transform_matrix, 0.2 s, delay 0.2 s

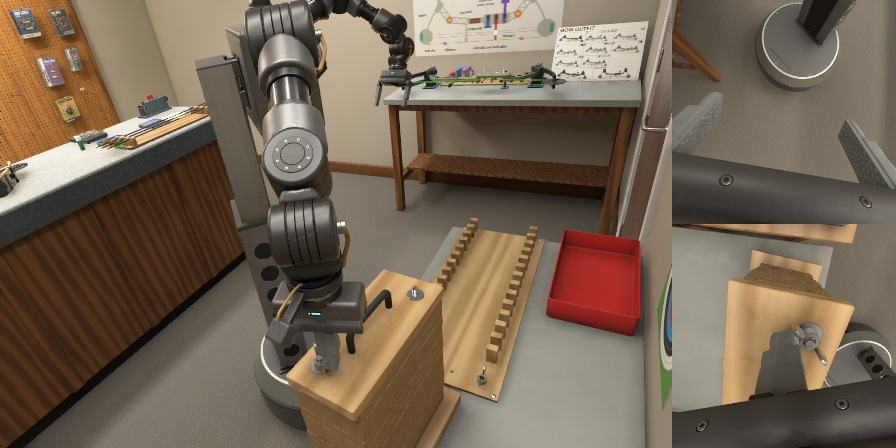R -92 -864 336, 0 1 -100, -87 50 1, 0. L 501 217 344, -44 -30 -85, -57 82 0, 110. Base. Camera -154 -1273 785, 21 84 -50, 94 -32 -14
right matrix: -0.498 -0.867 -0.002 -0.092 -0.867 0.498 0.008 -0.864 -0.007 0.006 -1.000 0.336; gripper: 0.000
left matrix: -0.697 -0.566 -0.440 0.501 -0.479 0.824 -0.303 0.217 0.534 0.000 -0.845 0.344; gripper: 0.110
base: 0.000 0.000 0.000

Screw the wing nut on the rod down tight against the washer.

right matrix: -0.498 -0.867 0.000 -0.104 -0.867 0.498 0.000 -0.847 0.000 0.000 -1.000 0.350; gripper: 0.030
left matrix: -0.697 -0.566 -0.439 0.501 -0.479 0.824 -0.302 0.216 0.533 0.000 -0.846 0.345
base: 0.000 0.000 -0.001
